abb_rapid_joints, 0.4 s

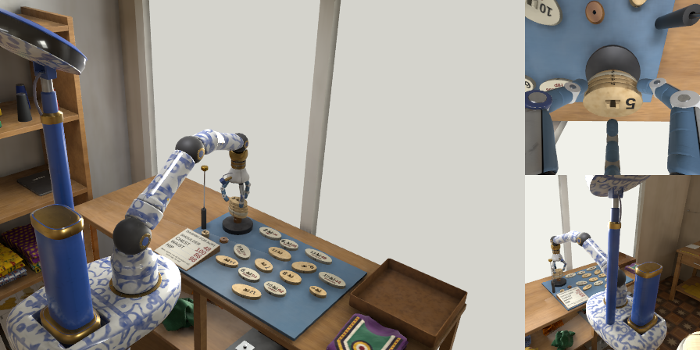R joints -10 51 2 59 -2 70 -49, 654 111 995, 1 0 -100, 49 87 0, 73, tips 0 -44 146, 38 22 146, -39 22 147. Torso joints 579. Base. Camera -684 -1087 1960, 70 57 -43, 64 -77 4
MoveAbsJ [-9.5,51.3,2.4,58.6,-2.2,69.8,-48.9], vmax, fine, tool0;
g_MoveTo 73.0;
Set_thumb [0.0,-44.4,146.3];
Set_index [38.3,22.0,146.2];
Set_middle [-39.0,22.3,146.6];
Set_torso [579.2];
Set_base [0.0,0.0,0.0];

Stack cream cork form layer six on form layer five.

MoveAbsJ [-6.2,49.3,2.5,56.0,-2.2,74.4,-52.5], vmax, fine, tool0;
g_MoveTo 76.1;
Set_thumb [0.0,-46.3,146.2];
Set_index [39.3,22.5,146.2];
Set_middle [-40.1,23.0,146.6];
Set_base [0.1,0.0,0.0];
